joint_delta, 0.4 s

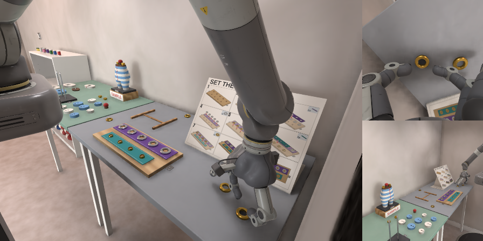R joints 69 59 34 98 -62 46 -85, 470 -382 32, 0 0 -100, 41 91 0, 41, tips 0 -33 158, 30 125 157, 0 31 160, -30 125 157. Torso joints 862. Camera 108 -553 435, 59 70 -41, 77 -64 1

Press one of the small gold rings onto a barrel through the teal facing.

R500521499492480493515501t500500500i500500500m500500500r500501500
